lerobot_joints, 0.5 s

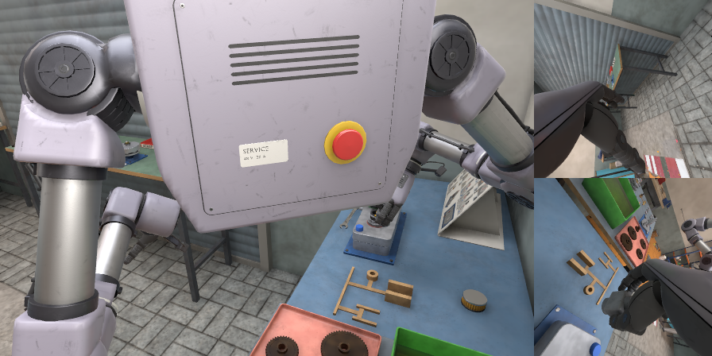R joints -8 49 110 85 -94 -128, 341 -375 190, 34 20 -92, -72 68 -12, 42, tips 15 18 124, 23 76 125, 5 74 125, -12 43 56, -28 41 51. L joints -30 12 139 158 60 165, 344 281 230, 24 63 -74, -96 26 -8, 96, tips 15 12 123, 26 -105 124, 5 -106 125, -16 -106 122, -40 -102 103. Torso joints 602. Base. Camera -411 96 707, 89 -17 -42, -21 -98 -6
{"right_j1.pos": -8.2, "right_j2.pos": 49.3, "right_j3.pos": 109.8, "right_j4.pos": 85.1, "right_j5.pos": -94.5, "right_j6.pos": -127.6, "right_grip.pos": 44, "right_thumb_x.pos": 15.2, "right_thumb_y.pos": 17.9, "right_thumb_z.pos": 124.4, "right_index_x.pos": 23.1, "right_index_y.pos": 75.7, "right_index_z.pos": 125.1, "right_middle_x.pos": 5.0, "right_middle_y.pos": 74.4, "right_middle_z.pos": 125.0, "right_ring_x.pos": -11.7, "right_ring_y.pos": 42.5, "right_ring_z.pos": 55.8, "right_little_x.pos": -27.8, "right_little_y.pos": 40.6, "right_little_z.pos": 50.9, "left_j1.pos": -29.8, "left_j2.pos": 12.1, "left_j3.pos": 139.2, "left_j4.pos": 158.3, "left_j5.pos": 60.5, "left_j6.pos": 164.8, "left_grip.pos": 100, "left_thumb_x.pos": 15.0, "left_thumb_y.pos": 12.0, "left_thumb_z.pos": 123.1, "left_index_x.pos": 25.9, "left_index_y.pos": -105.4, "left_index_z.pos": 124.4, "left_middle_x.pos": 5.0, "left_middle_y.pos": -106.2, "left_middle_z.pos": 125.3, "left_ring_x.pos": -16.1, "left_ring_y.pos": -106.3, "left_ring_z.pos": 121.7, "left_little_x.pos": -39.7, "left_little_y.pos": -102.0, "left_little_z.pos": 103.2, "t1.pos": 602.3, "forward.pos": 0.0, "left.pos": 0.0, "turn_left.pos": 0.0}

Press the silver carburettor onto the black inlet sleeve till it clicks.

{"right_j1.pos": -1.0, "right_j2.pos": 44.8, "right_j3.pos": 103.3, "right_j4.pos": 92.6, "right_j5.pos": -102.1, "right_j6.pos": -133.2, "right_grip.pos": 29, "right_thumb_x.pos": 18.5, "right_thumb_y.pos": 53.9, "right_thumb_z.pos": 113.4, "right_index_x.pos": 21.1, "right_index_y.pos": 56.2, "right_index_z.pos": 120.3, "right_middle_x.pos": 5.0, "right_middle_y.pos": 57.0, "right_middle_z.pos": 119.1, "right_ring_x.pos": -11.6, "right_ring_y.pos": 42.2, "right_ring_z.pos": 56.1, "right_little_x.pos": -27.7, "right_little_y.pos": 40.7, "right_little_z.pos": 50.9, "left_j1.pos": -29.9, "left_j2.pos": 12.0, "left_j3.pos": 139.2, "left_j4.pos": 158.3, "left_j5.pos": 60.5, "left_j6.pos": 164.8, "left_grip.pos": 100, "left_thumb_x.pos": 15.0, "left_thumb_y.pos": 11.9, "left_thumb_z.pos": 123.1, "left_index_x.pos": 25.9, "left_index_y.pos": -105.4, "left_index_z.pos": 124.4, "left_middle_x.pos": 5.0, "left_middle_y.pos": -106.2, "left_middle_z.pos": 125.3, "left_ring_x.pos": -16.1, "left_ring_y.pos": -106.3, "left_ring_z.pos": 121.7, "left_little_x.pos": -39.7, "left_little_y.pos": -102.0, "left_little_z.pos": 103.2, "t1.pos": 602.4, "forward.pos": 0.0, "left.pos": 0.0, "turn_left.pos": 0.0}
